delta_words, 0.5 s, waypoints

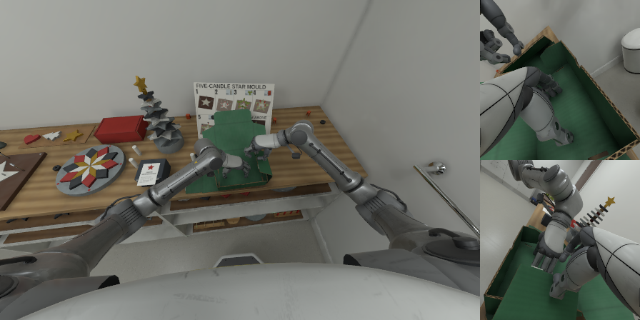R 61 569 434, -30 95 4, -95 -30 11, 14, tips 16 28 121, 18 70 122, 7 47 73, -10 45 65. L -21 675 404, 1 100 1, -98 1 -18, 82, tips 11 -1 133, 25 -99 135, 6 -100 135, -11 -102 131. Base. Head -4 53. Camera 692, 0 80 60, 100 0 0

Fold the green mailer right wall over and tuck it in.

R right 48 up 20 away 9 tipnear 1 tipright 3 open 5t499499502i499505502m499500507r500499505 L left 2 down 13 near 1 tipnear 1 tipleft 1 close 2t500498501i500500501m500500501r500500500 B500500500 E501500
